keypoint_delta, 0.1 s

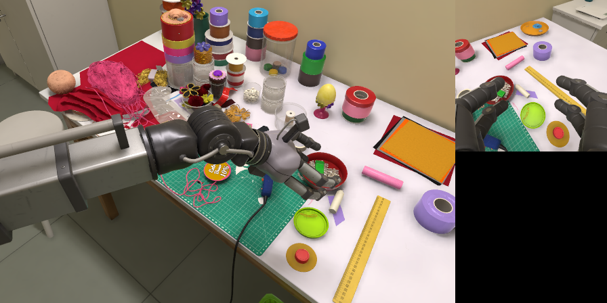R 182 518 433, 80 56 20, 25 -1 -97, 69, tips 18 -43 147, 18 42 147, -18 42 146, -18 -42 147. Camera 729, 1 74 67, 100 -2 0

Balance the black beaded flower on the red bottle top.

R489497551503493506506493498t500499500i500501500m500501500r500499500
